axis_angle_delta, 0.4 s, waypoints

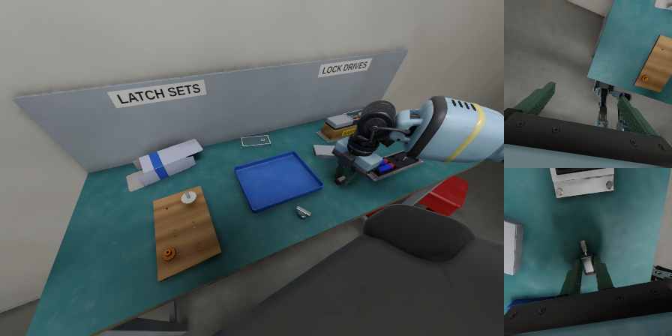R 385 -460 18, 0 -1 -100, -100 -1 0, 23. L 403 338 274, 0 0 -100, 0 -100 0, 110. Base. Head -28 46. Camera 206 -37 429, 62 -32 -72, -46 -89 0

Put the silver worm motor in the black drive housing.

right position: 0.0 0.0 1.4; rotation: 0.11 0.17 -0.98 0.7; gripper: 1.0
left position: 0.0 0.0 0.0
base: 0.0 0.0 0.0
